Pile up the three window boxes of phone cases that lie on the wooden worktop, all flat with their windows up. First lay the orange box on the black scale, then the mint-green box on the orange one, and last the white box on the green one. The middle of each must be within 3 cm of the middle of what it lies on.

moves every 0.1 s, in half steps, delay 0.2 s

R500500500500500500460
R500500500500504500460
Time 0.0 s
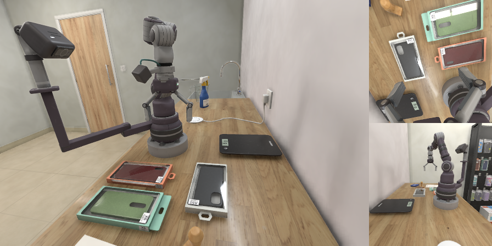C520 R490534349497600497401498517092e489479395

R500502500500508498460
R498506502499520496500
R495508503499530496460
R495512505499546494466
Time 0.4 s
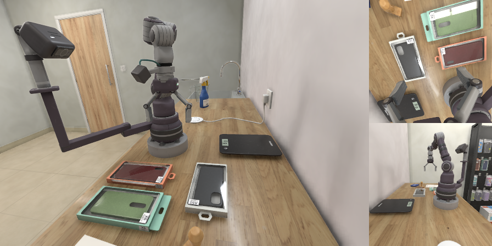C520 R490534349498600497402498520084e489479395

R493516505499560490500
R493520507500576488500
R491522509502588484500
R491524509502596484500
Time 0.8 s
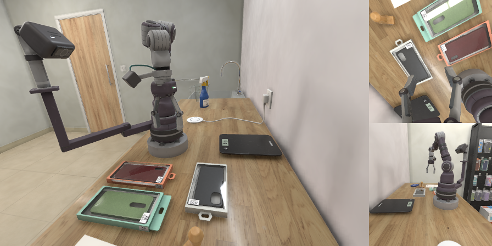C520 R489536349502600497411503546049e489479396

R489526509504600482500
R489526509506600483500
R488526511511602481500
R490526511513600482500
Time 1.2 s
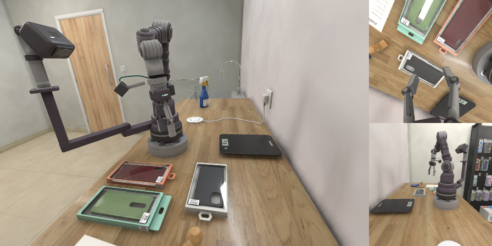C520 R487541351509599495450509586046e486478397

R490526511515602482500
R489526509515600482500
R489526509517600480500
R489526509519600480500
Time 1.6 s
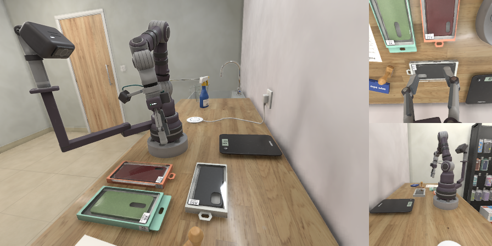C520 R486545352516599495501505600046e484478396

R490526511521600479500
R490526511523600479500
R488526511525598479500
R489528509527598477500
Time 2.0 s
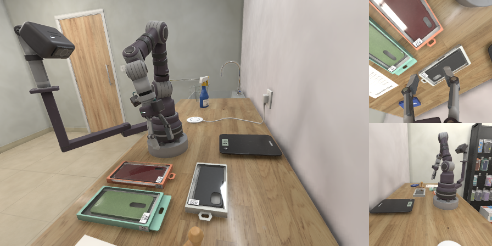C520 R484550354525597493562490578046e483478395

R489528509529598478500
R488528511531598478500
R490526511533596478500
R490526511535594477500
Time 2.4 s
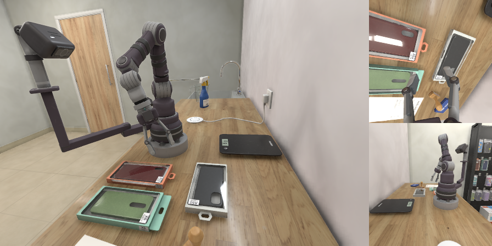C520 R482554356533594491591471528046e481479391

R489526509537594477500
R489528509540594475500
R489528509542592475500
R490528511542592475500
